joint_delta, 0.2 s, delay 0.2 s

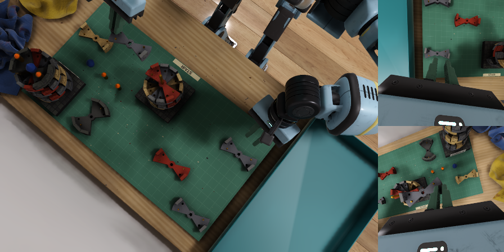R joints 147 40 -90 119 90 -92 -98, 492 -156 227, 43 -3 -90, -8 -100 0, 7. L joints 141 69 -94 128 -94 80 49, 481 286 161, 42 -9 -90, -20 -98 1, 18. Torso joints 346. Base. Camera 689 250 1080, -14 -12 -98, -63 77 -1

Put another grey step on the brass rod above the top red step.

R507366510431516517502493 B500500500
